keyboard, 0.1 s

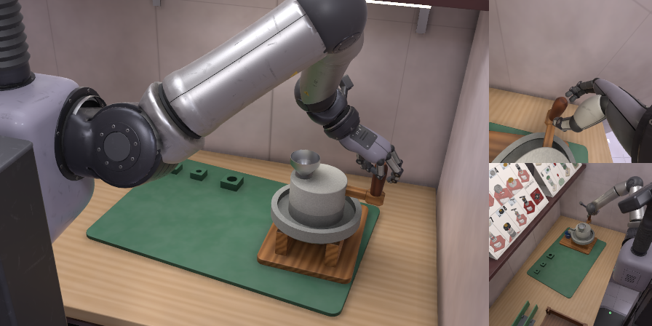R 256 539 879, 27 91 32, 77 0 -63, 43, tips 12 11 105, 20 68 105, 6 67 105, -9 34 55. Base. Camera 764, 1 52 86, 100 -2 0

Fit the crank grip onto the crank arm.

> a8 r15 s6
